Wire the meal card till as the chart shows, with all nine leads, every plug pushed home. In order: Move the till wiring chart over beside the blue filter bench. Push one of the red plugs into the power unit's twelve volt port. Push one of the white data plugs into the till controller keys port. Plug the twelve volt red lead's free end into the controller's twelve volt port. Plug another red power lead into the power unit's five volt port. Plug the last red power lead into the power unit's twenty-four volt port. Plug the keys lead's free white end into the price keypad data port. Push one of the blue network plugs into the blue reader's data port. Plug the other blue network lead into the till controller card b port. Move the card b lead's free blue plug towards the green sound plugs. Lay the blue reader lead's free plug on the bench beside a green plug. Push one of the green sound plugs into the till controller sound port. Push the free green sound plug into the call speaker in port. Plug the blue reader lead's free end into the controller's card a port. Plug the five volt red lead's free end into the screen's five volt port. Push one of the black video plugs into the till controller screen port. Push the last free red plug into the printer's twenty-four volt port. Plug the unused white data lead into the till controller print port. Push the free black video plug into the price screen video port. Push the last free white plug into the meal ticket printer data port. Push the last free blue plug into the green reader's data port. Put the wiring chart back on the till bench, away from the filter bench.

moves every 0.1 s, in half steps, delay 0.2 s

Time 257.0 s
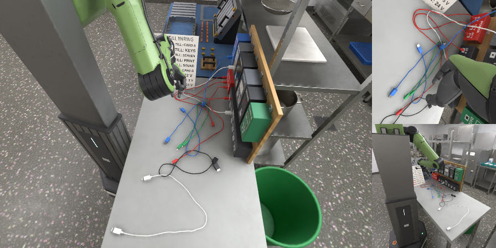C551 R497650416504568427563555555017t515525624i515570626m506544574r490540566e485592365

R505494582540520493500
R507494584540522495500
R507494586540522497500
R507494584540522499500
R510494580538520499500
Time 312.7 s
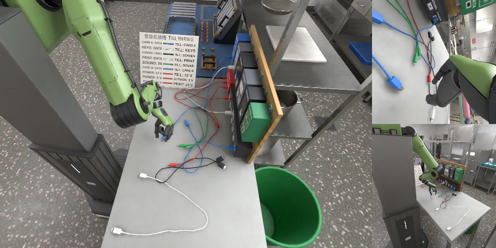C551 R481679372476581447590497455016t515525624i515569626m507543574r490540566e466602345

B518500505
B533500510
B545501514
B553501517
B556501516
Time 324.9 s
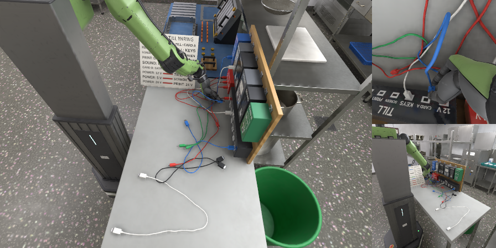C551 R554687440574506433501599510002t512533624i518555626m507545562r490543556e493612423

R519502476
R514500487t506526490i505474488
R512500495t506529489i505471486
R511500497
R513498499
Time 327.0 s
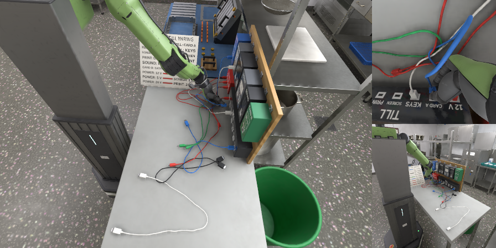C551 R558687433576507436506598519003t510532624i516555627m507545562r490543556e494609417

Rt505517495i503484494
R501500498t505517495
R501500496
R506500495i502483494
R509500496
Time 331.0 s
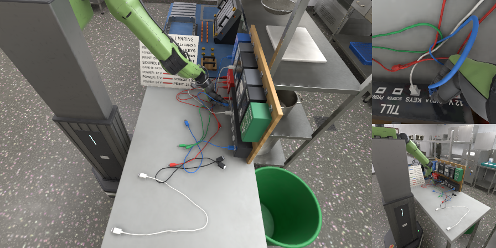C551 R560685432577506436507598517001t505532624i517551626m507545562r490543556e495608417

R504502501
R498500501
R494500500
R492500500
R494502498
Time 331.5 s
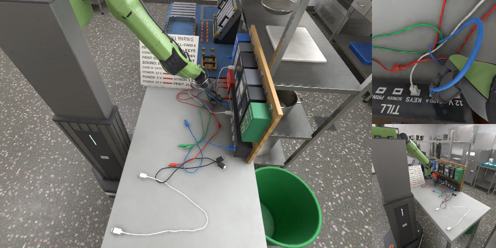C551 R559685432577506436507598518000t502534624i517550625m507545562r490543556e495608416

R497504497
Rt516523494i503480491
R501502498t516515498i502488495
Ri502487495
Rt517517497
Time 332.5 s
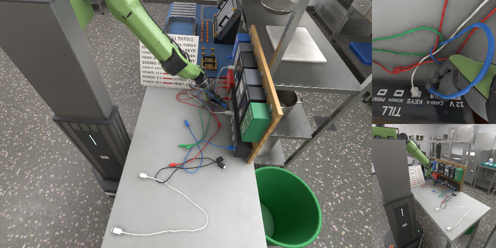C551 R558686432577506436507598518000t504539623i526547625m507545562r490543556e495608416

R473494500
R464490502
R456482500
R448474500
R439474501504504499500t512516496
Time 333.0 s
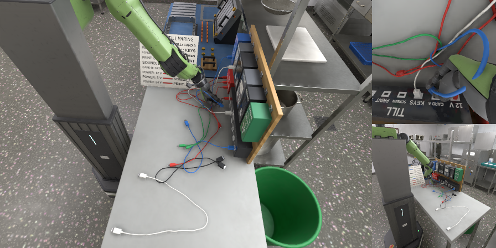C551 R553684432576507436507598518000t504539623i526547625m507545562r490543556e494607413

R430476505509508496500t512510498i492496498m500499502r500499501
R421478506516516496500t513521493i494484492
R419480508521522493500t513524492i496478489m500500501
R434484504522526490500t514528490i502472486r500501500
R452488499520528487500t517530489i505470484
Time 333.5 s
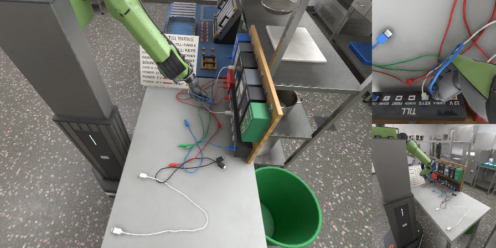C551 R535678433573510432510596525000t503537624i520551626m507544564r490542556e493605405

R469492493517530486500t517510500i500494498
R479496486513530485500t519502503i498505502m500499503r500499503
R483500480511530482500t513503501i499505503
R480502476511530482500t513504500i499504502m500499501r500499501
R477502472511530482500m500500499r500500498
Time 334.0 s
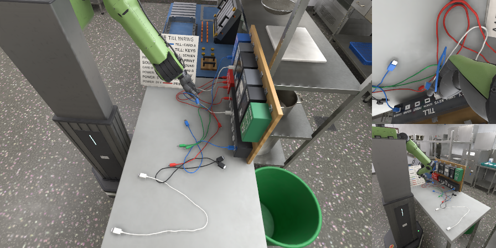C551 R522675431552516416532588536000t502549620i520532617m507545564r490543558e490606403

R475502470512530481500
R476502468512530481500
R474502468512528481500
R470502466510528480500m500500499r500501499
R469502464508530479500
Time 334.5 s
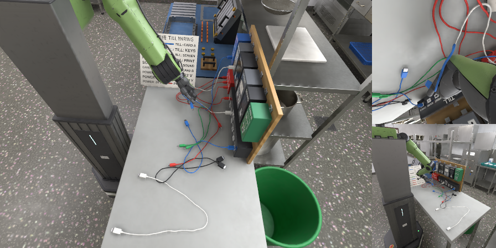C551 R515676423532518407554577534000t504550620i521530616m507545564r490542557e488606400

R468502466508528479500
R466502465510528480500
R465504463510528478500
R465506461512528479500
R465510461514526479500
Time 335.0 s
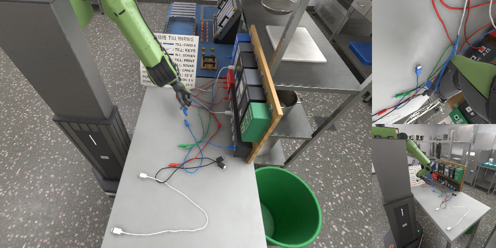C551 R505677412508524403577560521000t504550620i521531616m507546564r490543556e484606394

R465512463516526480500
R465512463514526479500
R464510465512526479500
R466508467509528477500
R465506469504528478500
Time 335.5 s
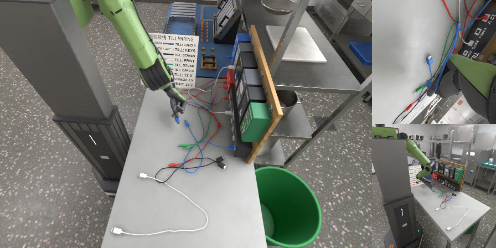C551 R496680403492536407590543508000t504550620i521531616m507546564r490543556e479604389

R468506472502528478500
R471510477500526479500
R478520483496524484500
R483528487497518489500
R491520493498510493500
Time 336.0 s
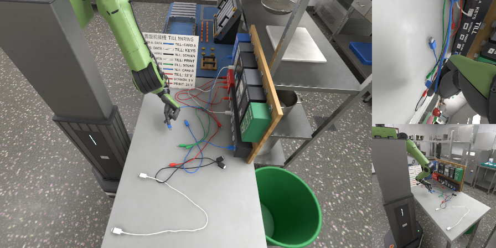C551 R486683395475543413596522483000t504550620i521531616m507546564r490543556e472607386

hold
R500500500500500500500
hold
R500500500
R502510501
R504524499499502502500
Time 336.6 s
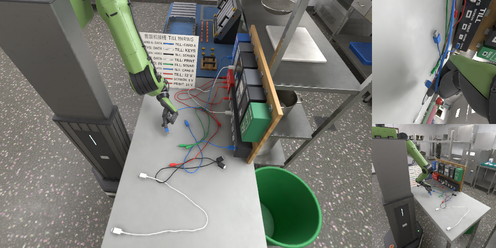C551 R484686393471543415596517476000t504550620i521531616m507546563r490543556e470609387

R502532499499504502500
R500530500499504502500
R500524500499504502500
R498518499t512506499i499504502
R498512499t513508498i500501501
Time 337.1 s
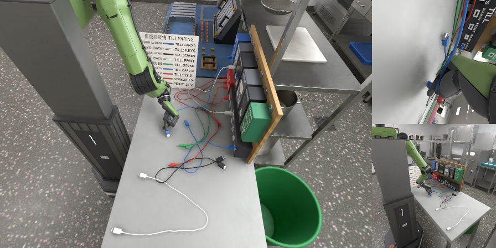C551 R484693393468542415595519473000t503550620i520531616m507546563r490543556e468613391

Rt513510497i500499499
Rt514512496i501496498
R500502500t514515494i501493495
R500500500500500500500t514516493i502492494
hold
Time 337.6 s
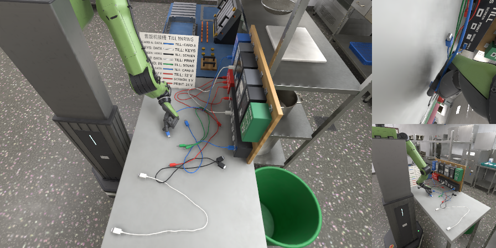C551 R484695393467542415594519473000t503551619i520532617m507546563r490543556e468614392

Rt513511495i501498498
Rt512510496i500499500
hold
Rt510506498i499503502r500500501
Rt507492504i497517508m500496505r500498504
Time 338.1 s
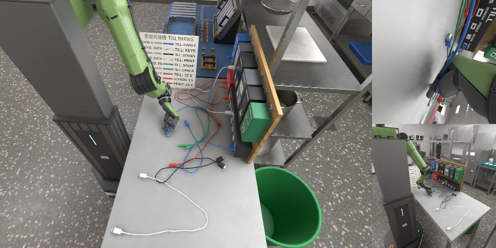C551 R484694393467541415594519472000t506557616i521526614m507547563r490543556e468614392

Rt504476507i494534511m500496509r500497507
Rt503470507i494537512m500497508r500499506
Rt506468507i493545511m500499505r500499506
Rt513478504i496528504m500500502
Rt507494501i499509501m500500502
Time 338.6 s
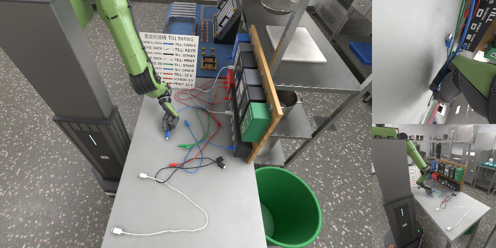C551 R484695393467542415594519473007t509531623i516562625m507544571r490541564e468614392

Rt503502500i500497500
Ri501493500m500500502
hold
hold
hold
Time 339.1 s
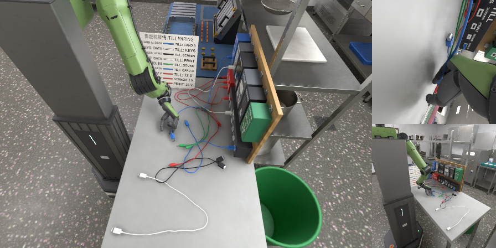C551 R484695393467542415594519473015t515526624i515568626m507544574r490540566e468614392

hold
hold
R500494500t500498500i500502500
R500486500501498498500
R500476506499498498500
R499474510
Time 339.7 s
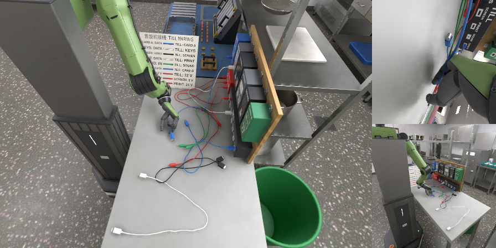C551 R484694393467542415594519473016t515525624i515568626m507544574r490540566e468613392

R500482508498498499500
hold
R500500500500500500500
hold
hold
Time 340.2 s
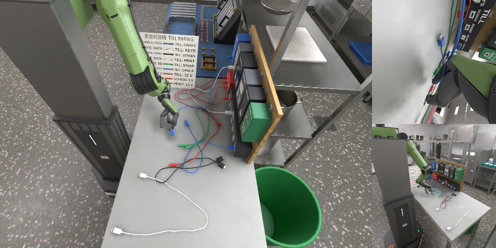C551 R484689395469541414595517474017t515524624i515569626m507544574r490540566e469612390

R498502499508502494500
R498504499517504486500
R501504498520506483500
R500504500519506485500
R499504502519506485500
R499504502519506485500
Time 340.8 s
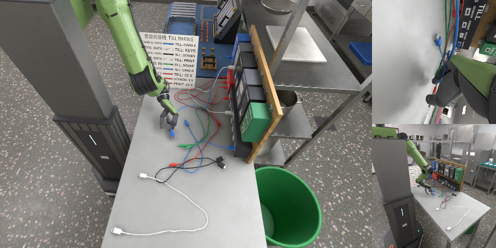C551 R484691394471554421596511473017t515524624i515569626m507544574r490540566e470609387

R499504502519508485500
R500504500518508487500
R500504500520508487500
R500504500520508487500
R498504501520510487500
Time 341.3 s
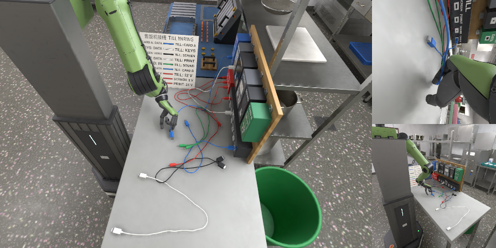C551 R484693396475571434595503468017t515524624i515569626m507544574r490540566e470604382

R497504503520510489500
R499504504522510488500
R501502504525514486500
R500502506525514486500
R500502508524514488500
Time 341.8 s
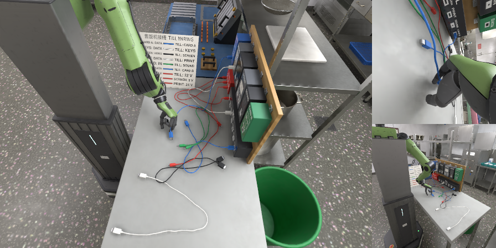C551 R484694397478584450592500460017t515524624i515569626m507544574r490540566e471600379

R503502520515508492500
R509500527
R516500530501498498500
R522500523499496496500
R527500514499496496500
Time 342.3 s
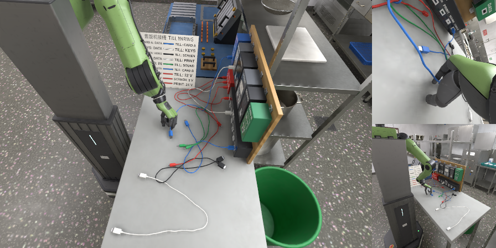C551 R486695402482593466588499452017t515524624i515569626m507544574r490540566e472599378

R528498504499496496500
R523488500500498494500
R513476499500498494500
R501468498
R493464496501498498500
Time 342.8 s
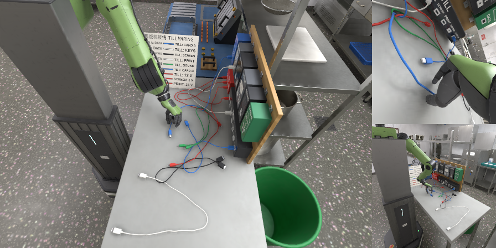C551 R492694405487593466589495454018t515524624i515569626m507544574r490540566e476598380

R493476496
R496492499
hold
hold
R495488476489498501500
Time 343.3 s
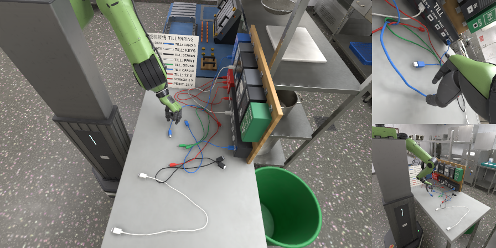C551 R492688404489593466589494455018t515524624i515569626m507544574r490540566e478594378

R491478452482498503500
R492492450486498504500
R495510461494498505500
R497512480
R497504495499500502500
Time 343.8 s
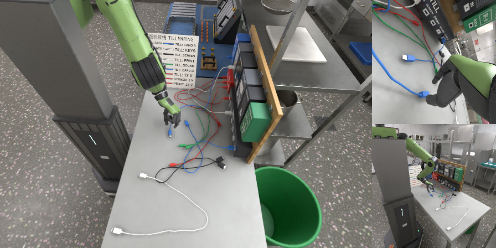C551 R490686394487589457590492458018t515524624i515569626m507544574r490540566e477591375

hold
hold
hold
hold
R510490522492494500500t500503500i500496499
R523480544484490499500t501511498i501489497m500500498r500500498
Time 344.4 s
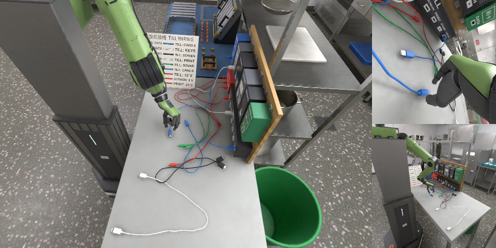C551 R490687394487589457590493458018t515524624i515569626m507544574r490540566e477591375

R529474558477488500500t500504499i500495499m499500500r499500500
R531470559475488501500t501510498i501490498m500500498r500500498
R529472552479490500500t499495501i499506501m500500501r500500501
R524476540485492500500i499506501
R514486523
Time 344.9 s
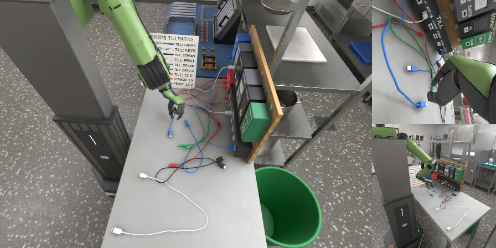C551 R497680407492579440594486469004t516533623i516560624m506544573r490540564e481599385

R506496508498498499500t500498501r500500501
hold
hold
hold
B500500494
B500500482
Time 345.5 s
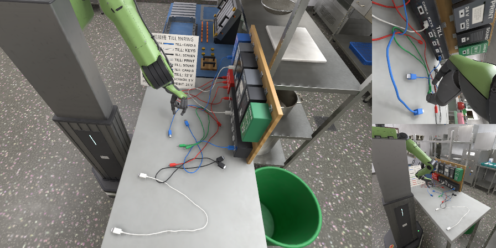C551 R499678410493578437595485472014t515527625i515567625m506544574r490540566e483600387

B500500468
R499500498 B500500457
B500500447
R498500498 B500500438
B500500432
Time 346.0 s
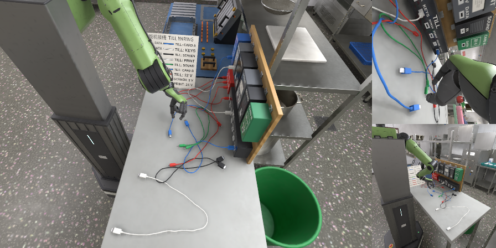C551 R497678399487577438591485462014t515527625i515567625m506544574r490540566e477600376

B500500428
R498500500 B500500425
B500500424
B500500426
B500500430
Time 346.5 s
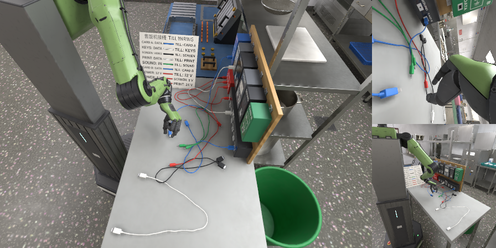C551 R488678375472578443579485441014t515527625i515567625m506544574r490540566e465600359

B500500436
B500500444
B500500454
B500500465
B500500477
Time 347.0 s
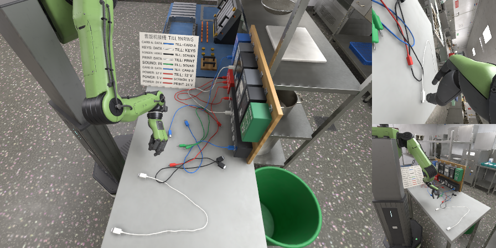C551 R471678351458578453561485422014t515527625i515567625m506544574r490540566e444600342

R503498501 B500500490
R503498503
hold
hold
hold
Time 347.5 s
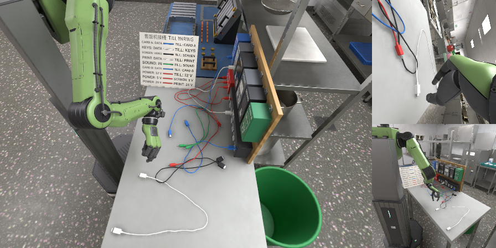C551 R467678347456578455556485418014t515527625i515567625m506544574r490540566e441600340

R529500501498496501500
R560502503496492500500
R581506503493492503500
R593510500490494508500
R599512498488498512500
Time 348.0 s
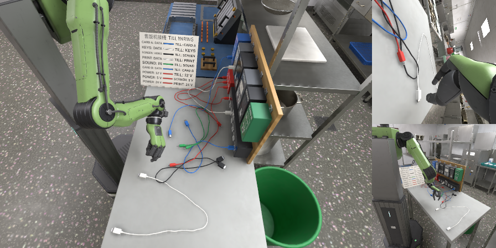C551 R474678348457577453558484420014t515527625i515567625m506544574r490540566e445601341

R600510495487502516500
R601508497489510520500
R600506501491520525500
R584506515496528528500
R562506528503534527500
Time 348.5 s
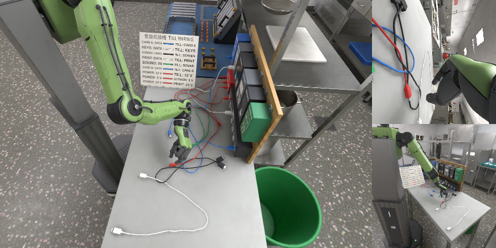C551 R502681347443563447558485420014t515527625i515567625m506544574r490540566e467613360

R537506547506538524500
R516508565507540517500
R500514578506536508500
R490518580503530501500
R488524564499520492500
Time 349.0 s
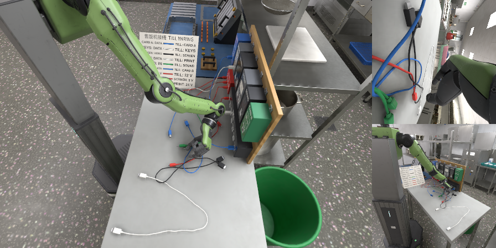C551 R513682360417549474529498404014t515527625i515567625m506544574r490540566e488615389

R488528544494508485500
R490520522495502487500
R496508506
hold
hold
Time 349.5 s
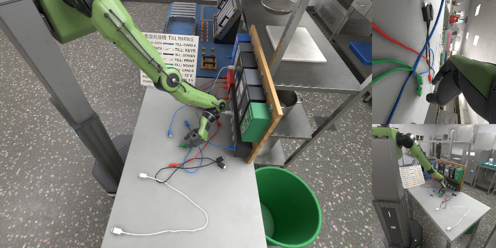C551 R511688373418555483517495402014t515527625i515567625m506544574r490540566e489616397

hold
hold
hold
hold
hold
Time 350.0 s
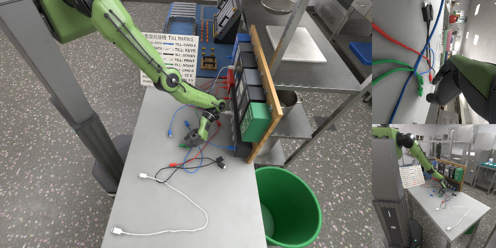C551 R511688373418555483517495402014t515527625i515567625m506544574r490540566e489616397

R504488498504504509500
R504480498507506517500
R502494499502500504500
R496514502495494489500
R494514502495496489500
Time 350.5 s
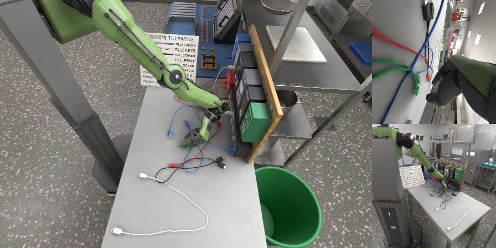C551 R512686373415551486515498401014t515527625i515567625m506544574r490540566e492614399

R496506502498498494500
hold
hold
hold
hold
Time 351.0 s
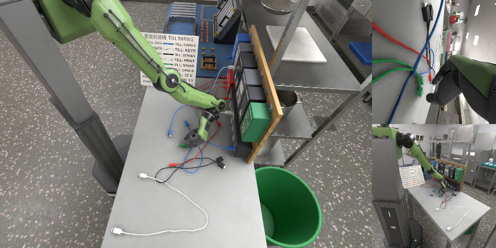C551 R511688373418555482518495402014t515527625i515567625m506544574r490540566e489616397

R498504505505494502500t500504499i500499500
R495510513510486504500t501513497i501491498m500500498r500500498
R491512515513482505500t500504499i500499500m499500500r500500499
R492512512512484504500t501510498i501491498m500500499r500500498
R495514509507488495500t500494501i500503501m500500501r500500501
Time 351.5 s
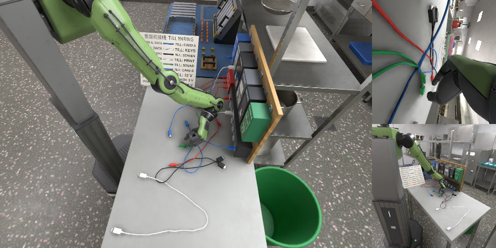C551 R510690375419554479526502403003t515535623i516562624m506544573r490540565e485618395

R495514504502492484500t501503499i501495499m500500499r500501500
R496512502500494478500t499493502i499504502m500500501r500500502
R496512502500496478500i499503501r500500501
R496512502500498485500
R498514501t500498500
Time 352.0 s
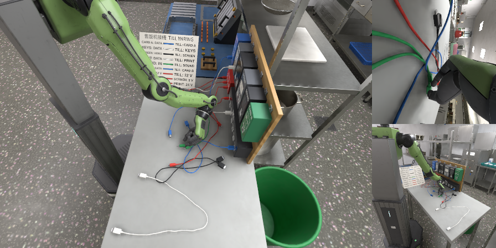C551 R509694376429565474534500406007t515531624i515562625m506544574r490540566e478621389

R500512496i500502501
R501510491
R500508485
R501504482499500503500
R496502484
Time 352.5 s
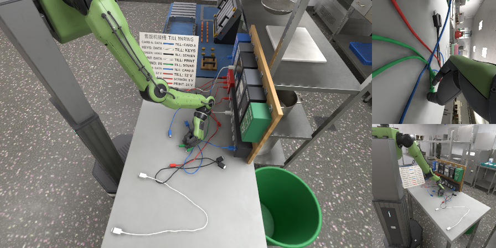C551 R509696374431567474534499406009t515529624i515564626m506544574r490540566e477621388

R486502493497500503500
R479500496i500501499
R479500496
R486500497498500501500
Ri499500500
